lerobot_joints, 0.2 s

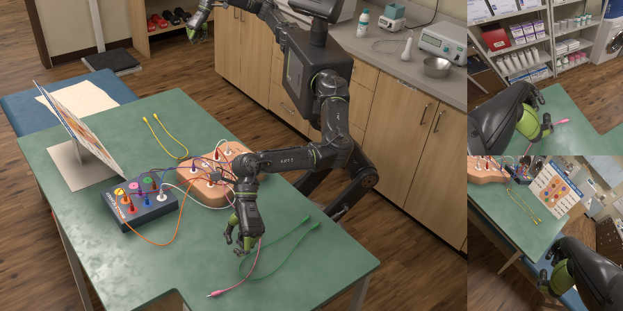R joints 82 91 -60 101 110 -78 -23, 401 -429 1110, 0 1 -100, 81 58 0, 11, tips 17 28 107, 17 66 108, 6 43 74, -10 40 66, -21 39 60. L joints 85 72 -75 64 43 -80 107, 505 710 1057, 43 13 -89, 28 -96 0, 9, tips 18 -30 107, 18 -65 108, 6 -43 74, -10 -40 66, -22 -39 60. Torso joints 429. Base. Camera 684 1465 1989, -18 -76 -62, -97 22 1
{"right_j1.pos": 82.4, "right_j2.pos": 90.7, "right_j3.pos": -59.9, "right_j4.pos": 101.4, "right_j5.pos": 109.6, "right_j6.pos": -77.9, "right_j7.pos": -22.5, "right_grip.pos": 12, "right_thumb_x.pos": 17.2, "right_thumb_y.pos": 28.4, "right_thumb_z.pos": 106.7, "right_index_x.pos": 17.5, "right_index_y.pos": 66.0, "right_index_z.pos": 107.7, "right_middle_x.pos": 6.1, "right_middle_y.pos": 43.4, "right_middle_z.pos": 74.0, "right_ring_x.pos": -9.9, "right_ring_y.pos": 40.4, "right_ring_z.pos": 66.3, "right_little_x.pos": -21.0, "right_little_y.pos": 39.1, "right_little_z.pos": 59.6, "left_j1.pos": 84.9, "left_j2.pos": 72.5, "left_j3.pos": -74.6, "left_j4.pos": 63.7, "left_j5.pos": 43.3, "left_j6.pos": -80.2, "left_j7.pos": 106.6, "left_grip.pos": 10, "left_thumb_x.pos": 17.6, "left_thumb_y.pos": -29.7, "left_thumb_z.pos": 106.7, "left_index_x.pos": 17.8, "left_index_y.pos": -64.6, "left_index_z.pos": 107.5, "left_middle_x.pos": 6.5, "left_middle_y.pos": -43.1, "left_middle_z.pos": 73.8, "left_ring_x.pos": -10.0, "left_ring_y.pos": -40.0, "left_ring_z.pos": 65.9, "left_little_x.pos": -21.7, "left_little_y.pos": -39.1, "left_little_z.pos": 60.0, "t1.pos": 428.6, "forward.pos": 0.0, "left.pos": 0.0, "turn_left.pos": 0.0}

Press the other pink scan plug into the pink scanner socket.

{"right_j1.pos": 82.2, "right_j2.pos": 90.2, "right_j3.pos": -60.1, "right_j4.pos": 100.4, "right_j5.pos": 109.5, "right_j6.pos": -77.8, "right_j7.pos": -23.0, "right_grip.pos": 12, "right_thumb_x.pos": 17.1, "right_thumb_y.pos": 28.1, "right_thumb_z.pos": 106.4, "right_index_x.pos": 17.1, "right_index_y.pos": 66.5, "right_index_z.pos": 107.7, "right_middle_x.pos": 5.8, "right_middle_y.pos": 43.8, "right_middle_z.pos": 73.5, "right_ring_x.pos": -9.9, "right_ring_y.pos": 40.4, "right_ring_z.pos": 66.2, "right_little_x.pos": -21.2, "right_little_y.pos": 39.2, "right_little_z.pos": 59.5, "left_j1.pos": 85.0, "left_j2.pos": 71.8, "left_j3.pos": -74.7, "left_j4.pos": 63.3, "left_j5.pos": 43.0, "left_j6.pos": -80.4, "left_j7.pos": 106.7, "left_grip.pos": 9, "left_thumb_x.pos": 17.6, "left_thumb_y.pos": -29.7, "left_thumb_z.pos": 106.9, "left_index_x.pos": 17.8, "left_index_y.pos": -64.8, "left_index_z.pos": 107.6, "left_middle_x.pos": 6.5, "left_middle_y.pos": -43.1, "left_middle_z.pos": 73.9, "left_ring_x.pos": -10.2, "left_ring_y.pos": -40.0, "left_ring_z.pos": 66.1, "left_little_x.pos": -21.0, "left_little_y.pos": -38.7, "left_little_z.pos": 59.7, "t1.pos": 428.6, "forward.pos": -33.8, "left.pos": 38.7, "turn_left.pos": -3.9}
